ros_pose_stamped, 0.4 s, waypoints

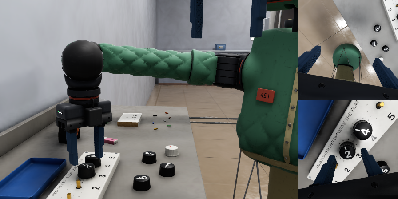R 766 -130 70, 0 0 -100, -100 -4 0, 52. L 630 121 337, 0 0 -100, 0 -100 0, 110. Camera 1068 437 315, -64 -75 -18, -76 65 1
right_pose: {position: {x: 0.7657, y: -0.1303, z: 0.0702}, orientation: {x: 0.720, y: -0.694, z: -0.001, w: 0.002}}
right_gripper: {position: 0.0525}
left_pose: {position: {x: 0.6299, y: 0.1209, z: 0.3374}, orientation: {x: -1.000, y: 0.000, z: 0.001, w: 0.001}}
left_gripper: {position: 0.1100}

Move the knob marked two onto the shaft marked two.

right_pose: {position: {x: 0.7668, y: -0.1310, z: 0.0393}, orientation: {x: 0.720, y: -0.694, z: -0.001, w: 0.002}}
left_pose: {position: {x: 0.6301, y: 0.1210, z: 0.3373}, orientation: {x: -1.000, y: 0.000, z: 0.000, w: 0.001}}
